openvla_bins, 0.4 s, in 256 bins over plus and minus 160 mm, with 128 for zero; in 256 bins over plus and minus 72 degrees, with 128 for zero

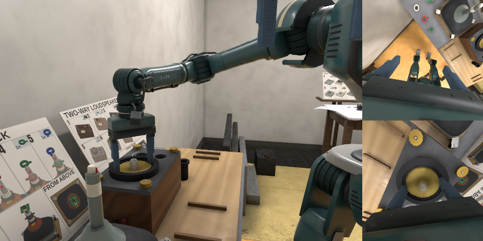R -123 107 672, 2 98 22, -86 13 -50, 81. L 130 -93 271, 1 97 23, -38 -21 90, 110. Base. Camera 417, -1 -97 -23

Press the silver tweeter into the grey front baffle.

128 128 128 128 129 128 168 128 128 128 128 128 128 255 128 128 128
